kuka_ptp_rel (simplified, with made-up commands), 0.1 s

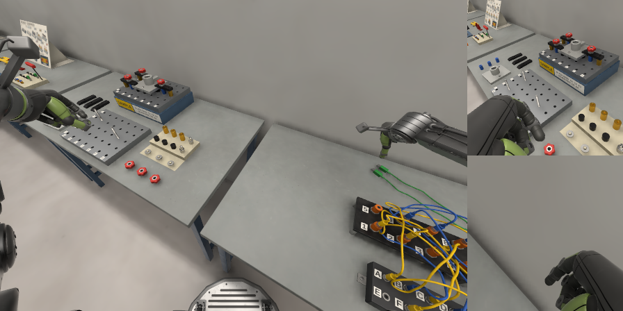R joints 86 68 -101 81 41 -55 56, 566 -549 151, 2 -32 -95, 90 -41 16, 48, tips 15 4 124, 15 90 125, 6 43 74, -10 40 66, -22 39 59. L joints 38 50 6 122 48 -110 67, 465 364 339, 30 -36 -89, -76 -65 0, 11, tips 17 -29 106, 17 -66 107, 7 -44 74, -10 -40 66, -21 -39 59. Torso joints 451. Base. Head 0 48. Camera 102 0 618, 67 0 -75, 0 -100 0

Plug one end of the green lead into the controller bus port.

R: PTP_REL {A1 -0.59, A2 0.59, A3 0.67, A4 -1.00, A5 2.22, A6 0.60, A7 1.18}
R: GRIP(48.0)
L: GRIP(11.4)
